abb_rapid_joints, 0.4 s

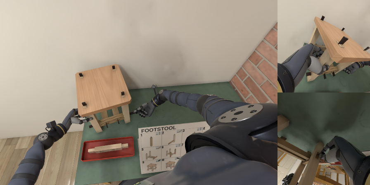R joints 27 39 -56 47 124 -57 66, 488 -245 79, 19 98 -6, -3 -5 -100, 0, tips 15 38 125, 17 54 126, 7 44 64, -10 41 57, -22 41 52. L joints 23 23 -41 73 103 -33 -6, 541 7 205, -18 -89 -43, -98 20 -1, 30, tips 15 -24 124, 21 -68 126, 4 -69 125, -13 -69 122, -28 -64 109. Torso joints 869. Base. Head -32 52. Camera 115 -40 834, 52 -32 -79, -53 -85 0
T_ROB_R: MoveAbsJ [27.0,39.0,-55.7,46.7,124.1,-57.5,65.9], vmax, fine, tool0;
T_ROB_R: g_MoveTo 0.0;
T_ROB_R: Set_thumb [15.2,37.8,124.6];
T_ROB_R: Set_index [16.5,53.6,125.8];
T_ROB_R: Set_middle [6.6,43.9,64.2];
T_ROB_R: Set_ring [-9.6,40.9,56.9];
T_ROB_R: Set_little [-21.6,40.8,51.9];
T_ROB_L: MoveAbsJ [22.7,22.5,-40.7,72.9,102.8,-33.4,-6.2], vmax, fine, tool0;
T_ROB_L: g_MoveTo 29.9;
T_ROB_L: Set_thumb [15.0,-23.7,124.2];
T_ROB_L: Set_index [21.0,-68.4,125.7];
T_ROB_L: Set_middle [3.6,-68.9,125.5];
T_ROB_L: Set_ring [-12.6,-68.9,121.8];
T_ROB_L: Set_little [-27.9,-64.3,108.9];
Set_torso [869.4];
Set_base [0.0,0.0,0.0];
Set_head [-31.8,52.0];

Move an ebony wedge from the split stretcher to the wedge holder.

T_ROB_R: MoveAbsJ [26.9,39.3,-55.1,45.6,124.4,-58.6,64.8], vmax, fine, tool0;
T_ROB_R: Set_thumb [16.2,47.0,121.6];
T_ROB_R: Set_index [18.2,42.9,122.0];
T_ROB_R: Set_middle [6.6,44.9,62.6];
T_ROB_R: Set_ring [-10.1,42.1,56.0];
T_ROB_R: Set_little [-21.2,40.8,52.0];
T_ROB_L: MoveAbsJ [22.7,22.7,-40.7,73.1,102.8,-33.4,-5.7], vmax, fine, tool0;
T_ROB_L: g_MoveTo 15.3;
T_ROB_L: Set_thumb [20.0,-58.6,111.1];
T_ROB_L: Set_index [20.2,-48.3,118.9];
T_ROB_L: Set_middle [4.7,-58.6,121.5];
T_ROB_L: Set_ring [-12.2,-63.7,120.6];
